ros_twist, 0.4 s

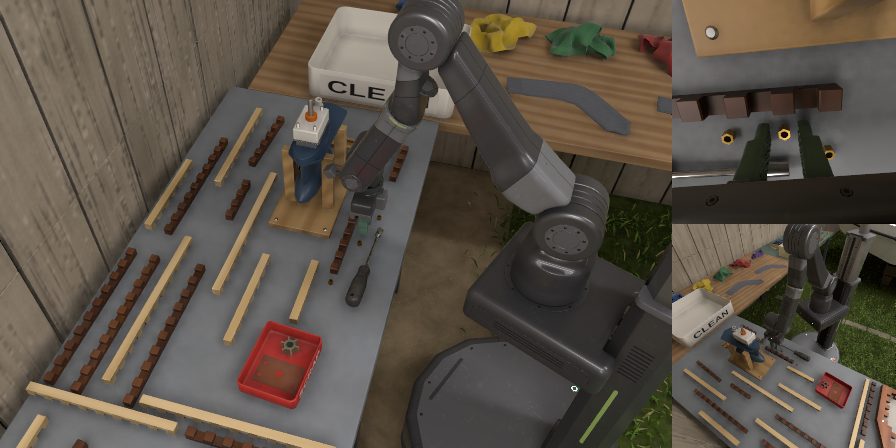R 473 59 14, 0 0 -100, 40 -92 0, 24. Base. Camera -104 866 1115, 43 -52 -74, -77 -64 0

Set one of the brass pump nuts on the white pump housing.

twist: {linear: {x: 0.000, y: 0.000, z: 0.000}, angular: {x: 0.00, y: 0.00, z: 0.00}}
gripper: {position: 0.000}
cmd_vel: {linear: {x: 0.000, y: 0.000}, angular: {z: 0.000}}
